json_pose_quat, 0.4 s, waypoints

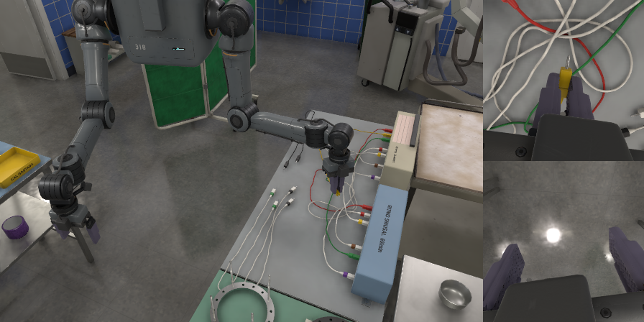R 585 -149 101, 0 0 -100, 0 -100 0, 94. L 226 621 75, 12 6 -99, 44 -90 0, 11. Base. Camera 1197 500 996, -75 -16 -65, -19 98 -3
{"right": {"position": [0.585, -0.149, 0.101], "rotation": [0.000, 1.000, 0.000, 0.000], "gripper": 0.094}, "left": {"position": [0.226, 0.621, 0.075], "rotation": [0.017, -0.972, -0.224, -0.067], "gripper": 0.011}, "base": [0.000, 0.000, 0.000]}

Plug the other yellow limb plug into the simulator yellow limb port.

{"left": {"position": [0.322, 0.638, 0.077], "rotation": [0.035, -0.887, -0.456, -0.062], "gripper": 0.000}}
